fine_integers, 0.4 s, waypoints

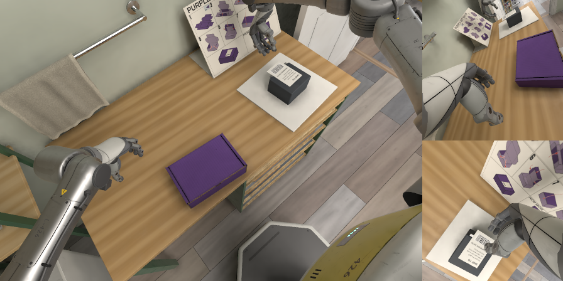R 696 -410 960, -71 -4 -70, 70 7 -71, 30, tips 15 27 134, 25 74 136, 6 73 136, -11 75 131. L 633 237 975, -4 8 -100, -49 87 9, 76, tips 11 -5 134, 25 -97 136, 6 -97 135, -11 -98 131. Base. Camera 246 156 1627, 40 -22 -89, -62 -78 -9
69641,-40988,96018,-16859,-18340,7496,2984,1478,2747,13397,2463,7368,13579,635,7334,13560,-1110,7463,13119,63292,23665,97484,7869,-30167,-1350,7605,1113,-483,13354,2473,-9698,13565,644,-9717,13545,-1107,-9765,13147,0,0,0

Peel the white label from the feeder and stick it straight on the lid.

70966,-41740,94648,-16944,-18436,7584,3021,1431,2722,13408,2462,7384,13583,621,7296,13470,-1184,7498,13125,63353,23726,97424,7914,-30137,-1337,7568,1107,-596,13378,2468,-9686,13586,642,-9733,13547,-1105,-9782,13146,33,-1,-1
